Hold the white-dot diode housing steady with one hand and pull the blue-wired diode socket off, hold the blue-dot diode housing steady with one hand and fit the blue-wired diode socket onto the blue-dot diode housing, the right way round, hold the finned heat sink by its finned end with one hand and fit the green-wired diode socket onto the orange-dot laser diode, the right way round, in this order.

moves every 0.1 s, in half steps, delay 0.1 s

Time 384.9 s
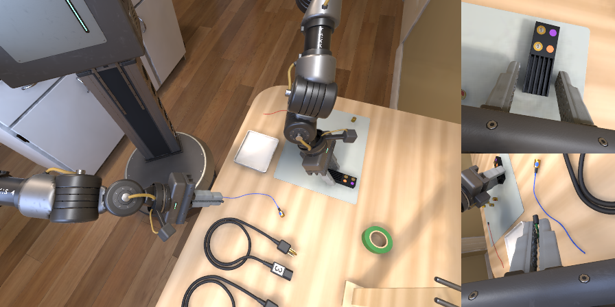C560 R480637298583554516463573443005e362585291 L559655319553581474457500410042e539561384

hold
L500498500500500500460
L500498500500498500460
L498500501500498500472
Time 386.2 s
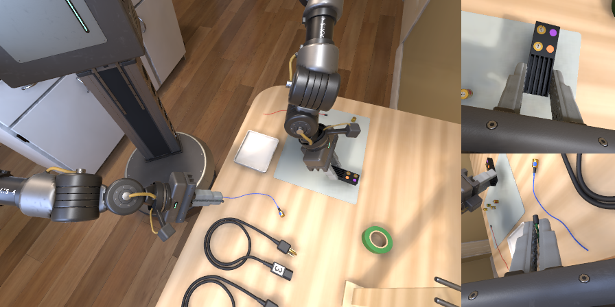C560 R480637299582555515459576449005e361586291 L558648319552581473454500411027e540558388

R502500509523516507500 L468482495500538500500
R502500509523518507500 L466492496500540500500
R502500509523518507500 L466494496500540500500
R502498509523518507500 L463496496500540500500
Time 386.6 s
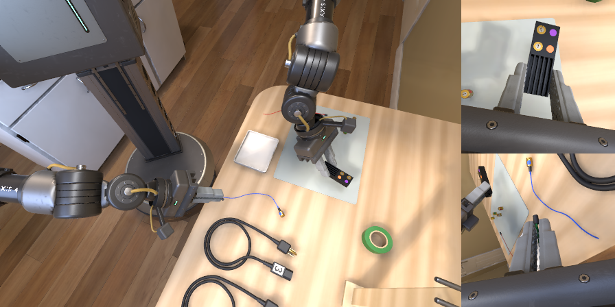C560 R481637300582556514450580467005e362588293 L551643317543581460432500426027e542556397

R502498509523518507500 L462498497498538501500
R502500509523518507500 L463498496498538501500
R502500509522520505500 L463496496500540500500
R502500509522520505500 L465496497500540500500
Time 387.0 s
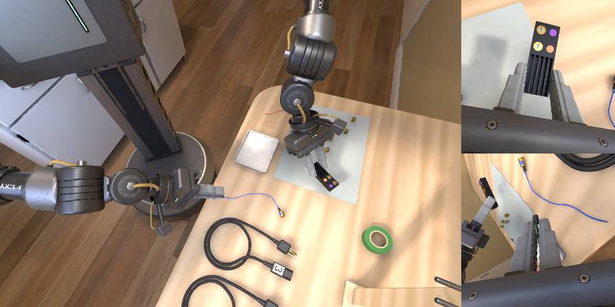C560 R481637302580558513443581488005e363590294 L544643316530581450415500448027e542557404

R500500510523520507500 L463498499498540501500
R500500510523518507500 L463498499498540501500e499498518
R502500509522518505500 L463500499500540500500e501494512
R501498507522520505500 L463500499500540500500
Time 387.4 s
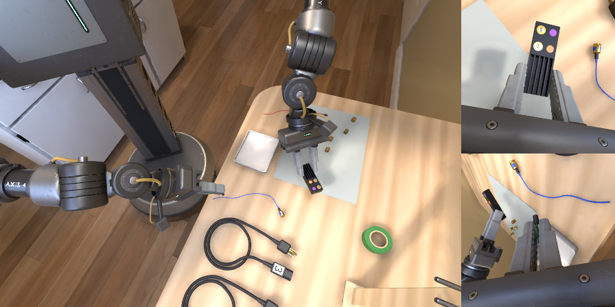C560 R482637304579560511439579510005e364593296 L536642316515581443403500475027e542557409

R501500507522520505500 L462500500500540500500
R502500509522520505500 L462498500500538500500
R502500509522520505500 L463498501500538500500
R502498509522520505500e507504505 L463500501498540501500
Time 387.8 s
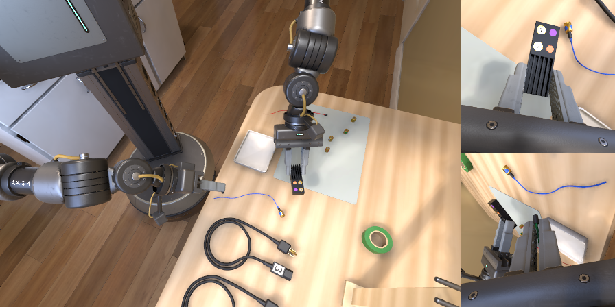C560 R482637306578561510439573531005e365595298 L528642316498581442400500503027e542556410

R502500509522520505500 L463500501498540501500
R502500509522520505500 L463500501500540500500
R500500510522520505500 L463498501500540500500
R500500510522520505500 L463498501500540500500
